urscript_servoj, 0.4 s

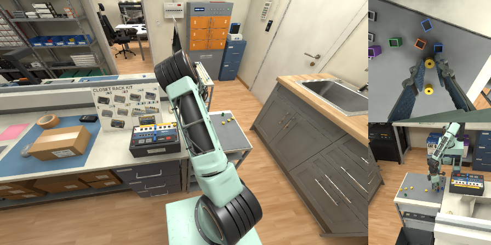R joints -18 49 -39 96 40 49 23, 549 -85 38, 0 0 -100, 87 49 0, 24. Torso joints 399. Base. Camera -1 119 676, 67 -14 -72, -21 -98 0
servoj([-0.3195, 0.8622, -0.6825, 1.6805, 0.6907, 0.8524, 0.3953])
rq_move(211)
set_torso([0.399])
set_base([0.000, 0.000, 0.0000])

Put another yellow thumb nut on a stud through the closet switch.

servoj([-0.3181, 0.8631, -0.6817, 1.6800, 0.6908, 0.8519, 0.3947])
rq_move(255)
set_base([0.000, 0.000, -0.0002])
